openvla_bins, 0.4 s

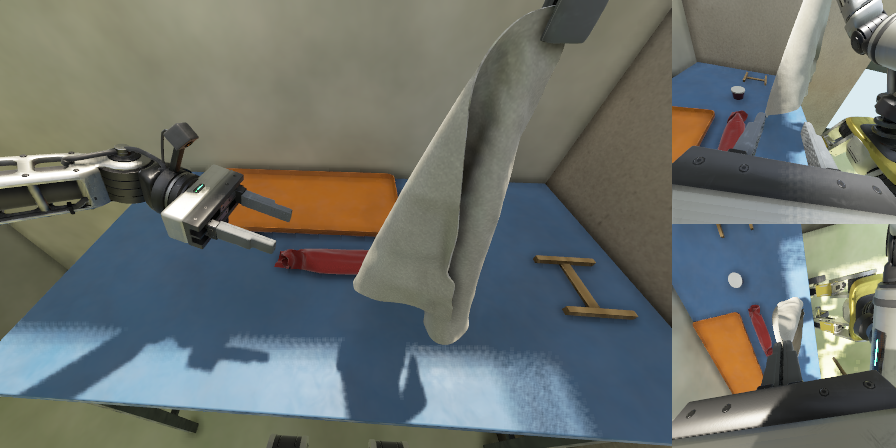R 129 -117 141, 0 71 71, -6 71 -70, 2. L -84 6 350, 94 34 3, -23 69 -69, 50. Base. Camera 459, 0 -70 -71

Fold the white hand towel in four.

128 128 128 128 128 128 0 128 128 128 128 128 128 117 128 128 128
